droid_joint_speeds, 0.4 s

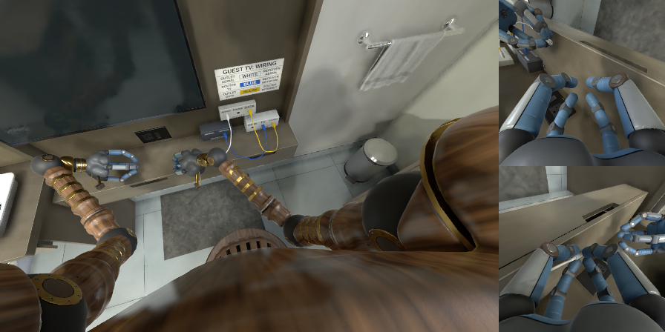R joints -20 3 -13 97 30 -54 -19, 593 216 43, 37 71 -60, 54 36 76, 15, tips 0 -20 179, 14 0 177, 0 15 177, -18 2 178. L joints 42 23 -8 79 49 -112 -51, 633 421 67, 18 -69 -70, -81 31 -50, 31, tips 0 26 179, 25 0 179, 0 -25 179, -26 0 179. Torso joints 376. Base. Camera 95 -13 870, 44 -12 -89, -26 -97 0

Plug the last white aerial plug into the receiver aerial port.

[0.00, -0.02, 0.05, 0.04, -0.42, 0.20, 0.78, 0.94, 0.000, -0.002, 0.001, 0.000, 0.000, 0.000, 0.000, 0.000, 0.000, 0.005, 0.000, -0.003, 0.00, 0.00, 0.00, 0.00, 0.00, 0.00, 0.00, 0.84, 0.000, 0.000, 0.000, 0.000, 0.000, 0.000, 0.000, 0.000, 0.000, 0.000, 0.000, 0.000, 0.000, 0.000, 0.000, 0.000]
